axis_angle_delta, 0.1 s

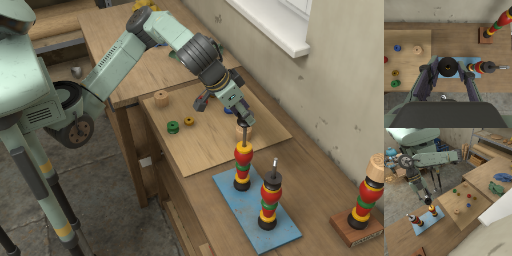R 641 -275 313, 50 -4 -87, -8 -100 0, 42. Base. Camera 217 -881 953, 30 67 -68, 89 -46 -6

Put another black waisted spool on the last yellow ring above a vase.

position: 0.0 0.0 -1.1; rotation: 0.47 -0.67 0.58 0.1; gripper: 3.4
base: 0.0 0.0 0.0
